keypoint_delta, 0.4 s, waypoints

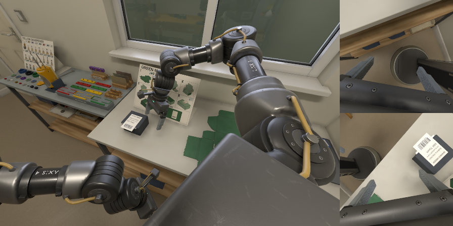R -83 509 459, -29 94 -19, -54 0 84, 110. L -64 609 144, 29 94 19, 55 0 -84, 110. Base. Camera 1468, 0 71 70, 100 0 0

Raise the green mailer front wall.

R501500500 L500500501499500498501500499 B516498354
